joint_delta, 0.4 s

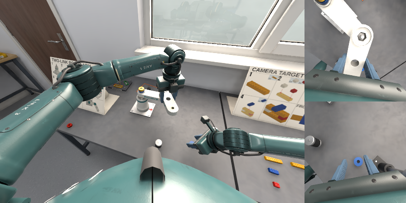R joints 61 72 -100 135 -146 49 43, 340 -199 47, 39 28 -88, 61 -79 2, 51. L joints 86 -2 -83 68 -97 94 82, 487 -76 190, 1 -1 -100, 23 -97 1, 50. Torso joints 400. Base. Head 0 45. Camera 111 0 550, 71 0 -71, 0 -100 0

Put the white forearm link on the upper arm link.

L493501494500495492500489 B500500500
